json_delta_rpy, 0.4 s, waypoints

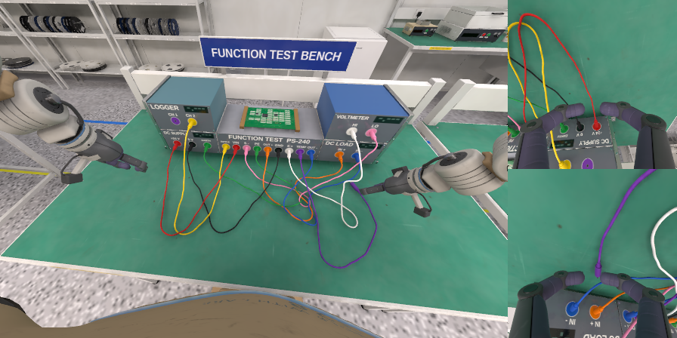R 438 -330 889, 41 17 -89, -38 93 0, 20, tips 0 -19 130, 0 18 131. L 370 368 986, 29 -3 -96, 10 99 0, 19, tips 0 18 130, 0 -18 131. Base. Camera 99 8 1349, 64 6 -77, 10 -99 0

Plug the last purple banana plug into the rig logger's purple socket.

{"right": {"position": {"x": 14.9, "y": 8.4, "z": -3.4}, "rotation": {"roll": 0.2, "pitch": -0.6, "yaw": 0.1}, "thumb": {"thumb_x": 0.0, "thumb_y": -0.4, "thumb_z": -0.1}, "index": {"index_x": 0.0, "index_y": -0.1, "index_z": 0.1}}, "left": {"position": {"x": -0.5, "y": 0.2, "z": 0.2}, "thumb": {"thumb_x": 0.0, "thumb_y": 0.0, "thumb_z": 0.3}, "index": {"index_x": 0.0, "index_y": 0.6, "index_z": 0.3}}}
